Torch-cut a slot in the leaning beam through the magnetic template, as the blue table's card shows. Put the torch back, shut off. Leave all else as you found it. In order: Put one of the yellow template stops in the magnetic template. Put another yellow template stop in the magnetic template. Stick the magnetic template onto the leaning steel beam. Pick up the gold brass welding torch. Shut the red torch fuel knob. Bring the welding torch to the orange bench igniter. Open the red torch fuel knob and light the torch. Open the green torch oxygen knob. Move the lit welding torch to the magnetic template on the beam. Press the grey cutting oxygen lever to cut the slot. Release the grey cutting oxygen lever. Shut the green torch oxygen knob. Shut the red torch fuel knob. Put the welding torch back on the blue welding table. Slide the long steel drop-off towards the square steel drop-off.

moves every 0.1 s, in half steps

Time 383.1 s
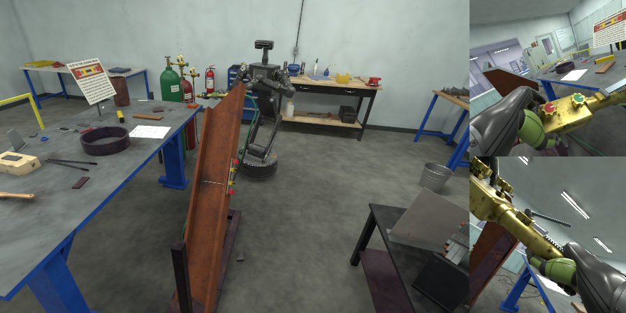C530 R459667790479553418479415451000t576558600i520533582m506528575r492525573l481525574e486686912 L514648770451586487553542574040t516490624i515416626m506455563r490457556l478458551e624639777

R502488506e498496492
Re498496492
Re498498492
Re495498491
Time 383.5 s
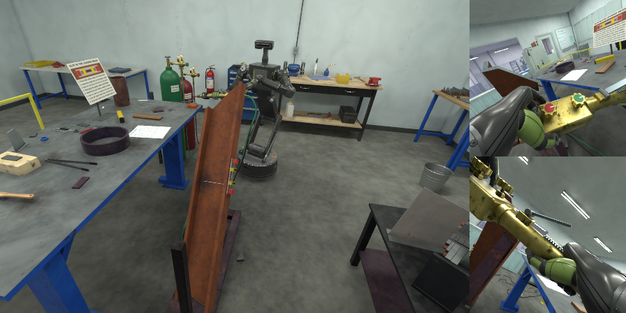C530 R459668790479553418479416451000t576558599i520533582m506528575r492525573l481525574e486686912 L514648770451586487553542574040t516490624i515416626m506455563r490457556l478458551e624639777

Re495496491
Re495494491
L503496503500500500500
L503498503
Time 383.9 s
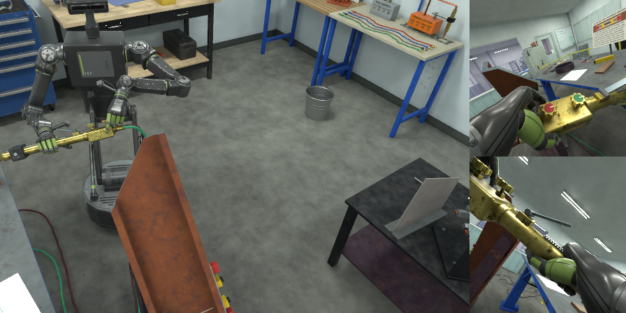C541 R331775559545553428521416451000t576558600i520533582m506528575r492525573l481525574e261794663 L383756585476586455483542589040t516490624i515416626m506455563r490457556l478458551e453746670

hold
hold
L500496504500500500500
hold
hold
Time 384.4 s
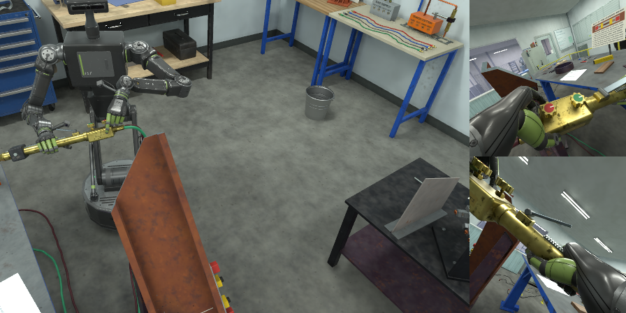C541 R331776559545553428521416451000t576558600i520533582m506528575r492525573l481525574e260794663 L383756585476586455484542589040t516490624i514416625m506455563r490457556l478458551e453747670

hold
Lt504461491
Lt502478498i502520498
Lt500498500i500502500
Lt500502500i500498500
Lt500504500i499496500
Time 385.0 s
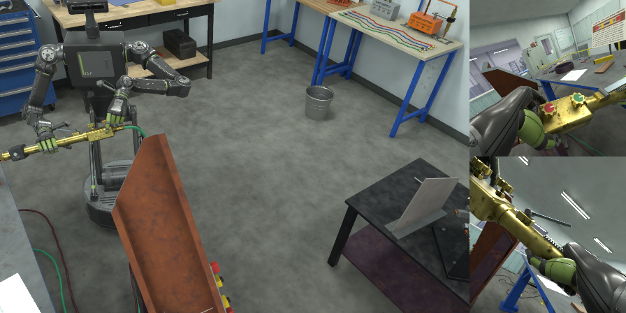C541 R331775559545553428521415451000t576558600i520533582m506528575r492525573l481525574e260794663 L383756585476586455484542589043t516492625i515413625m506455563r490457556l478458551e453747670

L500498504t500510499i499492500m500501502r500501502l500501501
R500488504511500492500 Lt500511500i500488500m500501506r500502503l500501503
Lt500507500i501492500m500503505r500503504l501502504
R501486507510500494500 Lt499502500i501500500m500500508r500501506l501501505
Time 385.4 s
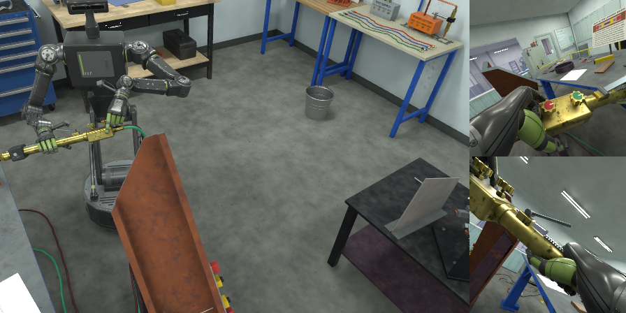C541 R331775559545554429521416450000t576558600i520533582m506528575r492525573l481525574e260794662 L383756585476586455483542589058t516502624i515402626m506458568r490459560l478460554e453747670

Lt499499500m500499507r500500504l500501503
Lt499499500r500500503l500500502
R499488506508498493500 Lt500499500r500500502l500500502
Lm500500501r500500502
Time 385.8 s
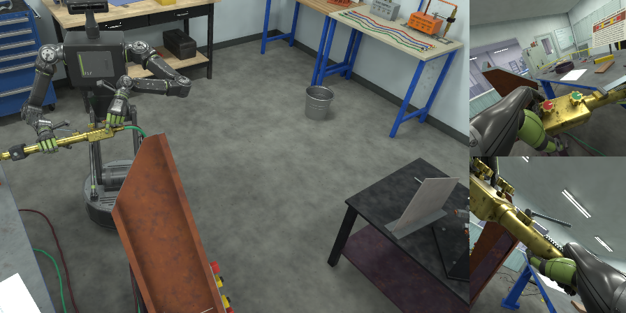C541 R331775559545555429522417449000t575558600i520533582m506528575r492525573l481525574e260793662 L383756585476586455483542589055t515501624i515406626m506456574r490459563l478461557e453747670

L502488508500498500500r500500502
R499488506507500495500 L511468517500496500500l501500502
L514448524r500501501
R499488506 L509434530500502500500
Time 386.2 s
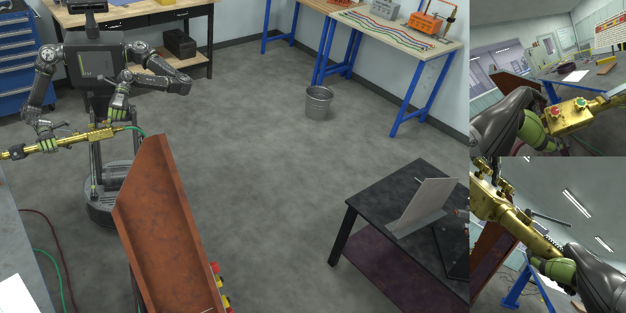C541 R331775559544555429523417449000t576558600i520533582m506528575r492525573l481525574e260793662 L385749589476586455482541589055t515501624i515406626m506456575r490460566l479461559e454744671

L488438525502508501500
L455454507504514502500
L430470491504518500500e462480454
L420478483503520499500e455484453
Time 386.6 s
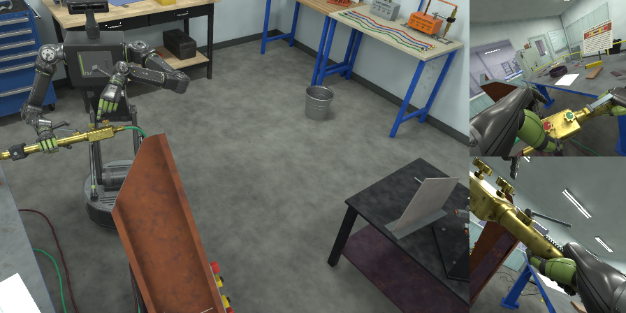C541 R331775559544555429523417449000t576558600i520533582m506528575r492525573l481525574e260793662 L375740589471587460491539592055t515501624i515406626m506456575r490460566l479461560e451738665

L418482482502520501500e453486453
L422484484504520502500
L425484486504518502500
L427482487502518501500
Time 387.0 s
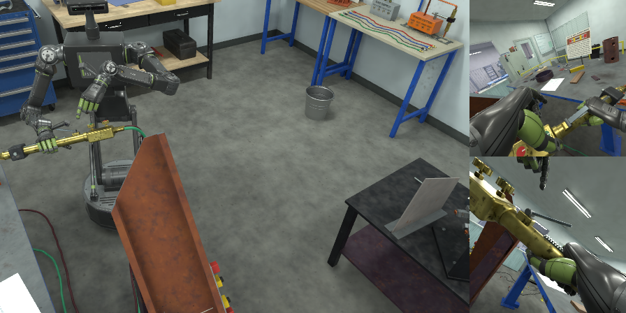C541 R331775559544555429522417449000t576558600i520533582m506528575r492525573l481525574e260794661 L357738584465588468505536593055t515501624i515406626m506456575r490460566l479461560e440735655

L433488488502516501500
L444488490502514501500
L455488491502512501500
L464490494502510501500
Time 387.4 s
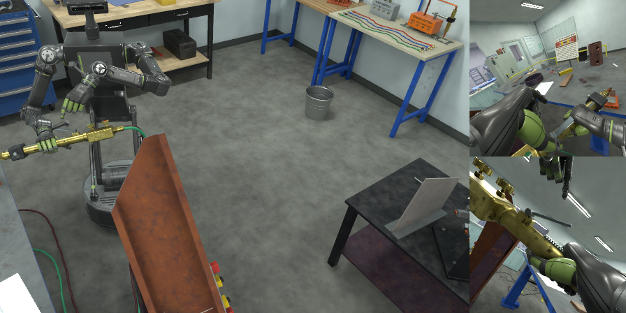C541 R331775559544555429522417449000t576558600i520533582m506528575r492525573l481525574e260794661 L345736581462588473514534593055t515501624i515406626m506456575r490460566l479461560e431733649

L476492498
L489494503499502502500
hold
hold
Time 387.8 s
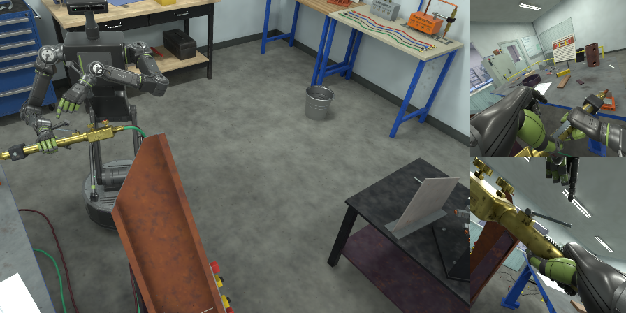C541 R331775559544555429522417449000t576558600i520533582m506528575r492525573l481525574e260794661 L342735580461588474516534593055t515501624i515406626m506456575r490460566l479461560e428733648

L503498504500500500500
L503498504
hold
hold
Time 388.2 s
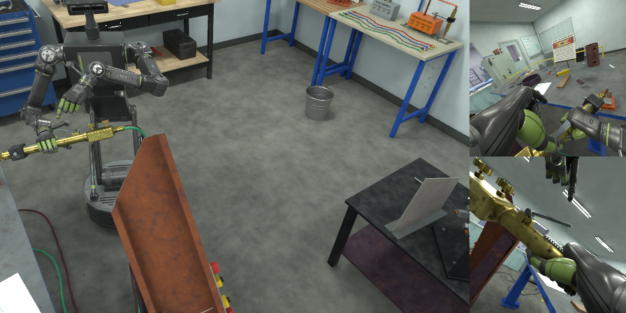C541 R331775559544555429522417449000t576558600i520533582m506528575r492525573l481525574e260794661 L343736580461588474516534593055t515501624i515406626m506456575r490460566l479461560e428733648

hold
R503488506 L506496506
R506488506
hold
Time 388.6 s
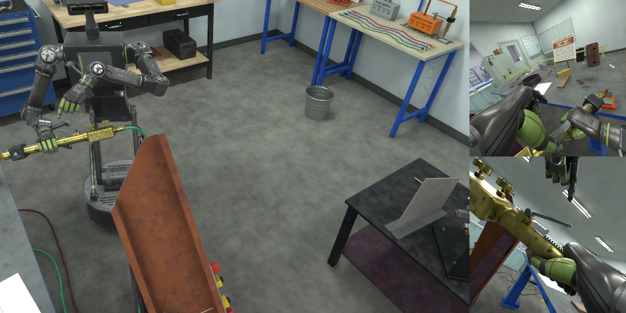C541 R331775559544555429522417449000t576558600i520533582m506528575r492525573l481525574e260794661 L343735580461588474516534593055t515501624i515406626m506456575r490460566l479461560e428733648

hold
hold
hold
hold
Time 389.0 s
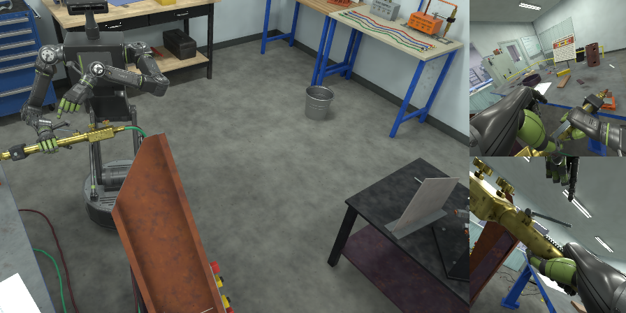C541 R331775559544555429523417449000t576558600i520533582m506528575r492525573l481525574e260794661 L343735580461588474516534593055t515501624i515406626m506456575r490460566l479461560e428733648

hold
hold
hold
hold
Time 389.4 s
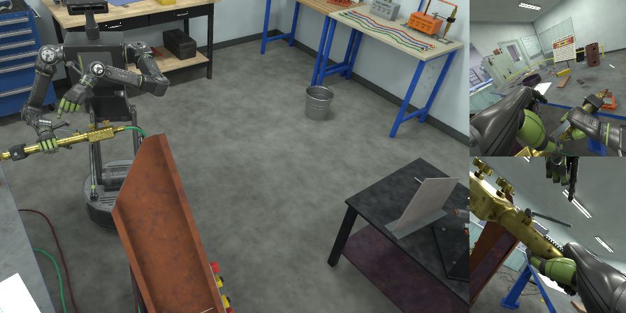C541 R331775559544555429522417449000t576558600i520533582m506528575r492525573l481525574e260794661 L343735580461588474516534593055t515501624i515406626m506456575r490460566l479461560e428733648

hold
hold
hold
hold
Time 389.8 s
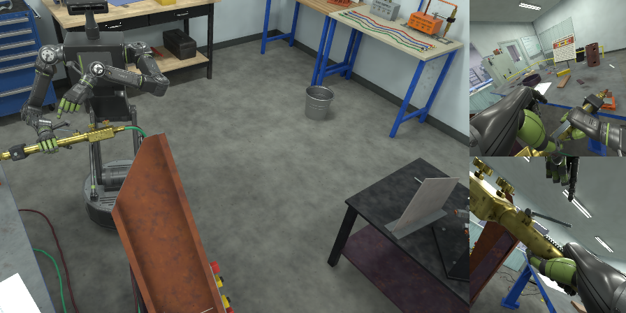C541 R331775559544555429523417449000t576558600i520533582m506528575r492525573l481525574e260794661 L343735580461588474516534593055t515501624i515406626m506456575r490460566l479461560e428733648

hold
hold
hold
hold
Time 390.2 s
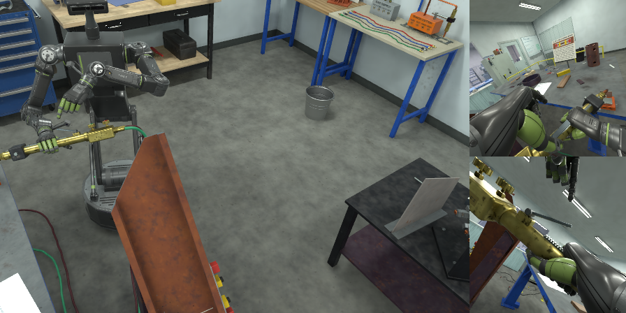C541 R331775559544555429522417449000t576558600i520533582m506528575r492525573l481525574e260794661 L343735580461588474516534593055t515501624i515406626m506456575r490460566l479461560e428733648

hold
hold
hold
hold
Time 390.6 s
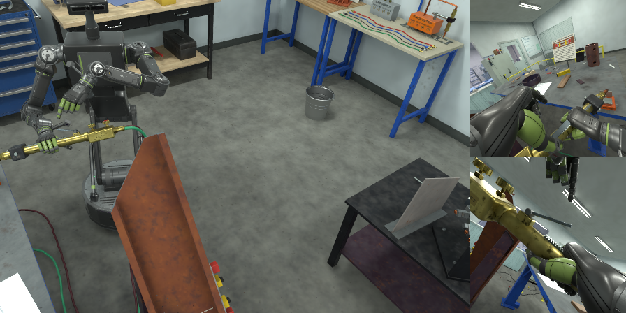C541 R331775559544555429522417449000t576558600i520533582m506528575r492525573l481525574e260794661 L343735580461588474516534593055t515501624i515406626m506456575r490460566l479461560e428733648

hold
hold
hold
hold
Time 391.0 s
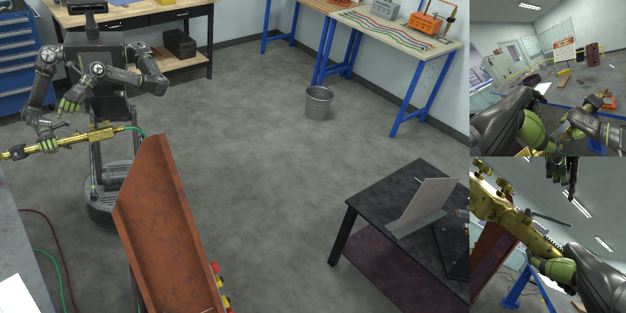C541 R331775559544555429523417449000t576558600i520533582m506528575r492525573l481525574e260794661 L343735580461588474516534593055t515501624i515406626m506456575r490460566l479461560e428733648

hold
hold
hold
hold
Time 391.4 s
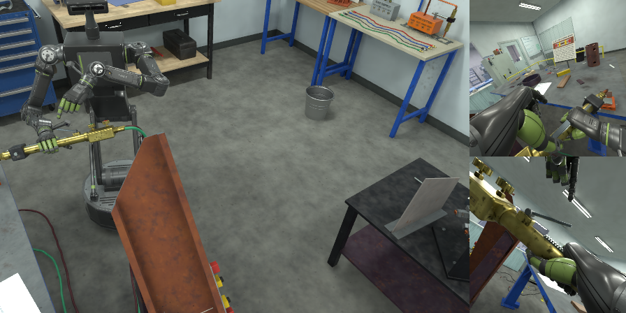C541 R331775559544555429522417449000t576558600i520533582m506528575r492525573l481525574e260794661 L343735580461588474516534593055t515501624i515406626m506456575r490460566l479461560e428733648

hold
hold
Lt500499500
R502490505 L506500506499502497500t500488500i500511500
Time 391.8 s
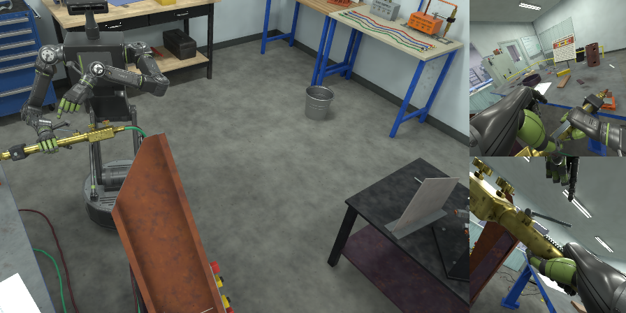C541 R331775559544555429522417449000t576558600i520533582m506528575r492525573l481525574e260794661 L343736580461588474516534593054t515500624i515406626m506456575r490460566l479461560e428733648

R502494505 L512504507498504495500
R502498505 L518506508497506489500t500489500i500510500
R502498505 L524508511497508485500t500490500i500510500
R503496504 L532506513497510480500t500498500i500502500m500500499e521486512
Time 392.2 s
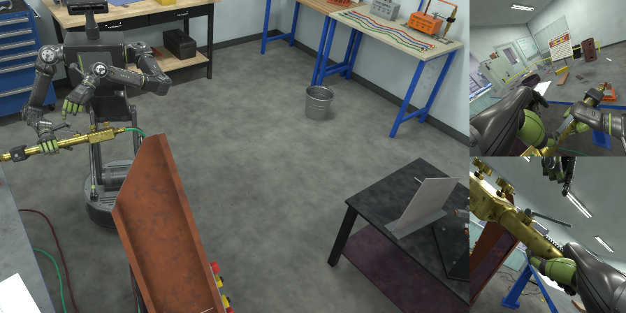C541 R332777559544555429522417449000t576558600i520533582m506528575r492525573l481525574e261795662 L348738581468591475524533591032t515486625i515421626m506456575r490460566l479461560e431733650

R503496504e505494498 L535506515495512477500t501487498i501514498m500500497r500499498l500500498e525482513
R503496506508498493500e503502495 L540506515494516474500t500498500i500504500m500500499r500499500l500501500
R503502506e499504493 L542512519496518470500t500497500m500500501r500500501l500500501
R502490505e499496493 L544504520494518469500t500495500i500507499m500500501r500500501l500500501
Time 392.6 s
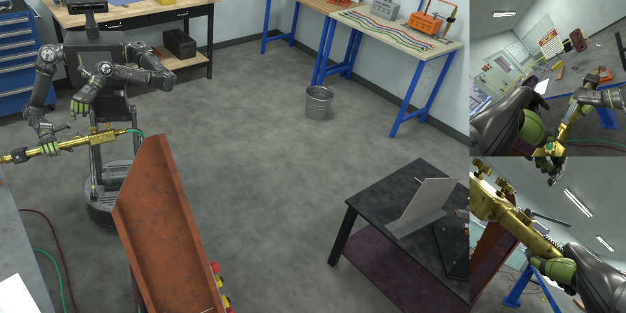C541 R332779559544556430523417449000t576558600i520533582m506528575r492525573l481525574e262795663 L356740584482595474539531587025t515481624i515426626m506456573r490460565l479461559e436729653

R502492505e498496495 L544508520492518468500t500499500i500499500m500500501
R502496505e500496496 L545508518492518468500i500499500
R500494504e500496496 L545506518493518467500t500503500
R500494504e500498496 L545508518495516468500
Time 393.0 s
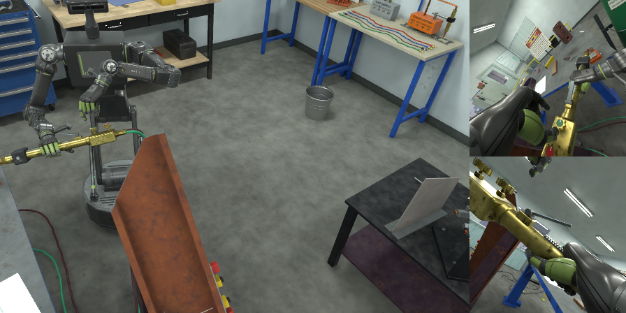C541 R332780559544556430523417449000t576558600i520533582m506528575r492525573l481525574e262795663 L367743587505595470559521578024t515480624i515426626m506456574r490460566l479461560e442726656

R502494505e499498493 L542508519494516469500
R502494505e499496493 L538506518495516472500
R502492505e499496493 L536506518496514475500
R500492504e499496493 L531506515495512479500
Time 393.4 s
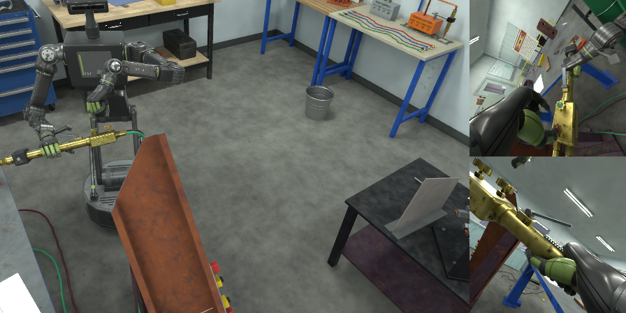C541 R333782558544556430523417449000t576558600i520533582m506528575r492525573l481525574e263795663 L376744590520592466570511570025t515481624i515426626m506456574r490460566l479461560e446724660

R500494504e499496493 L525506512496510482500
R500494504e498496495 L518504510498506487500
R502492505e499496493 L511502509499504493500
Re499496493
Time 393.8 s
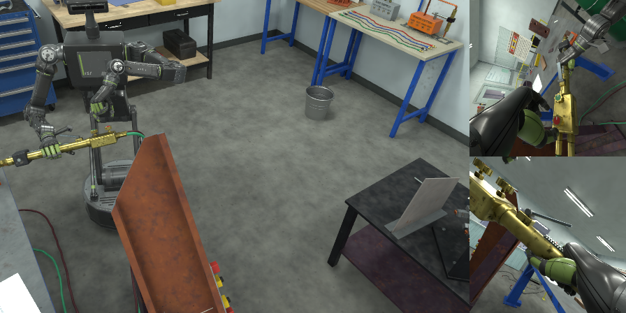C541 R333783558544556430523417449000t576558600i520533582m506528575r492525573l481525574e263795663 L380746591526589463574506567025t515481624i515426626m506456574r490460566l479461560e448723662

hold
R499488506
hold
hold
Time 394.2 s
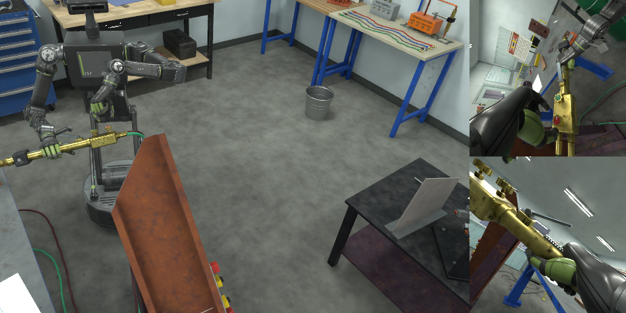C541 R333783558544556430523417449000t576558600i520533582m506528575r492525573l481525574e263795663 L380746591526589464574506567025t515481624i515426626m506456574r490460566l479461560e448723662

hold
hold
L498498504
hold
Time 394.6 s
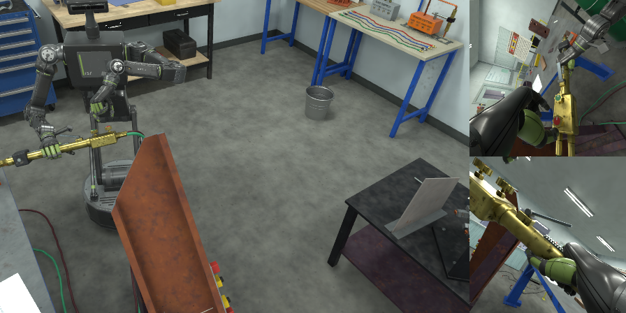C541 R333783558544556430523417449000t576558600i520533582m506528575r492525573l481525574e263795663 L380746591526589464574506567025t515481624i515426626m506456574r490460566l479461560e448723662

hold
hold
hold
hold
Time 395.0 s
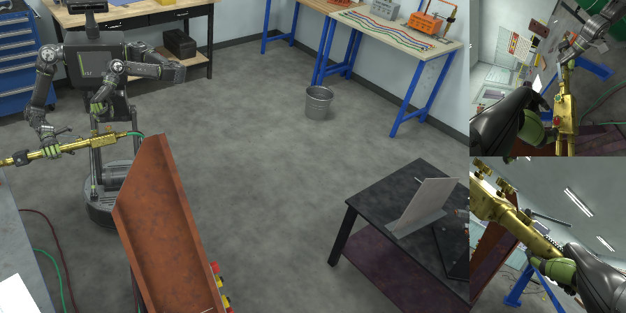C541 R333783558544556430523417449000t576558600i520533582m506528575r492525573l481525574e263795663 L379746591526589464574506567025t515481624i515426626m506456574r490460566l479461560e448723662

hold
hold
hold
hold
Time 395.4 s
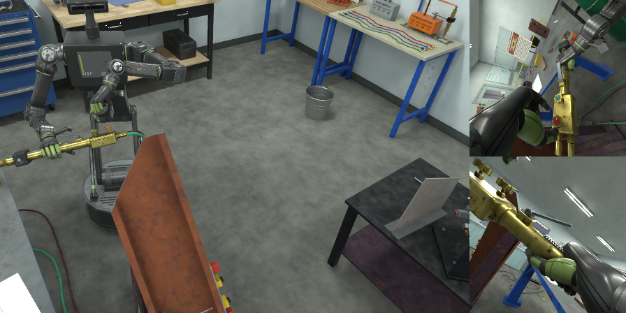C541 R333783558544556430523417449000t576558600i520533582m506528575r492525573l481525574e263795663 L379746591526589464574506567025t515481624i515426626m506456574r490460566l479461560e448723662

hold
hold
hold
L500496504
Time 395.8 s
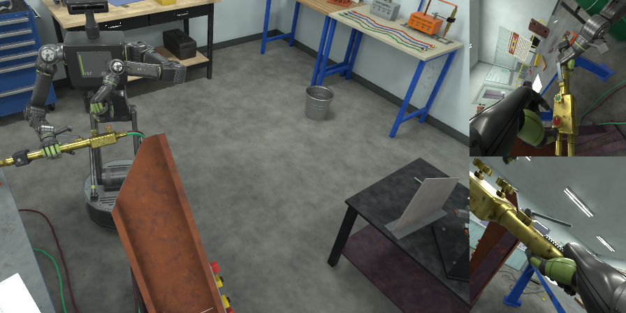C541 R333783558544556430523417449000t576558600i520533582m506528575r492525573l481525574e263795663 L380746591526589464574506567025t515481624i515426626m506456574r490460566l479461560e448723662

hold
hold
hold
hold
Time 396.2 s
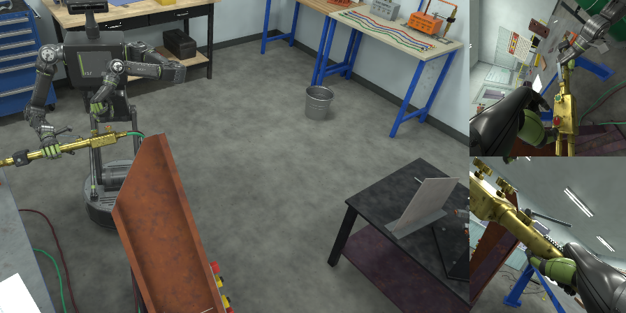C541 R333783558544556430523417449000t576558600i520533582m506528575r492525573l481525574e263795663 L380746591526589464574506567025t515481624i515426626m506456574r490460566l479461560e448723662

hold
hold
hold
L507512499498498499500
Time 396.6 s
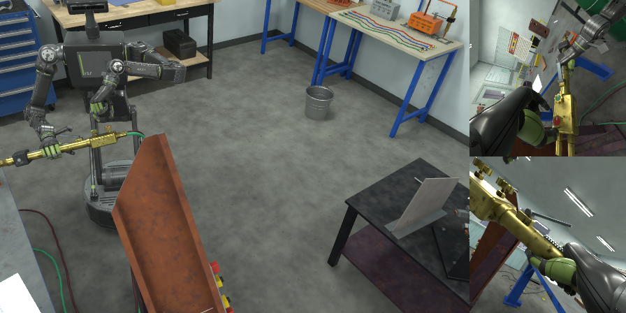C541 R333783558544556430523417449000t576558600i520533582m506528575r492525573l481525574e263795663 L380746591526589463574506567025t515481624i515426626m506456574r490460566l479461560e448723662

L513528493496496498500
L514534492
L513528493
L510520494
